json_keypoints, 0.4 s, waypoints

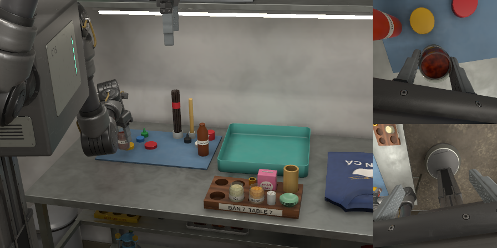R 385 33 657, 0 0 -100, 0 -100 0, 110. L 105 639 88, 12 19 -98, 85 -52 0, 47. Base. Camera 531 -1203 1004, -9 90 -42, 100 8 -5
{"right": {"points": [384.8, 33.1, 776.6, 384.8, 97.9, 656.6, 384.7, -32.1, 656.7]}, "left": {"points": [90.9, 616.5, 204.8, 133.3, 621.6, 87.8, 76.1, 656.8, 87.8]}, "base": [0.0, 0.0, 0.000]}

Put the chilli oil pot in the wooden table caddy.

{"right": {"points": [385.0, 32.8, 776.6, 385.0, 97.7, 656.5, 384.9, -32.3, 656.6]}, "left": {"points": [245.4, 567.6, 234.7, 287.4, 565.0, 117.8, 240.5, 608.9, 117.6]}, "base": [0.2, 0.0, 0.000]}
